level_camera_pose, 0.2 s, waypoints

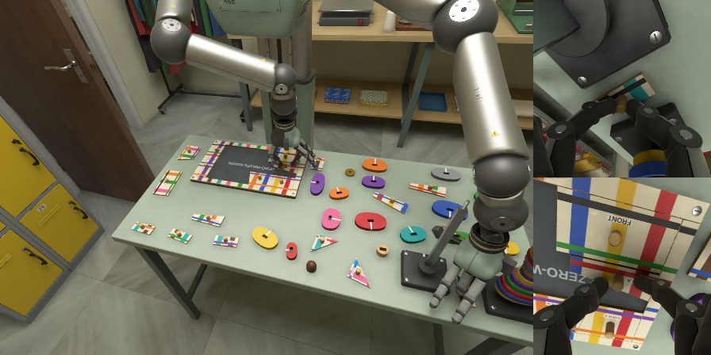R 4 662 718, -1 100 0, 100 1 1, 25, tips 0 -23 145, 23 91 138, 0 20 147, -23 91 138. L 389 671 278, 8 98 -16, 81 4 59, 7, tips 0 12 145, 23 -95 136, 0 -12 146, -23 -91 138. Base. Camera 1478, -7 71 70, 100 10 0
R501666430499600500600501501025t500500500i500500500m500500500r500500500 L597668320508598484581504559007t500500500i500500500m500500500r500500500 B500500500

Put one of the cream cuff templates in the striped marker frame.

R501662430499600500600501502027t500501500i500511491m500501500r500511491 L597664320507598483580504559000t500492497i500510507m500513495r500505504
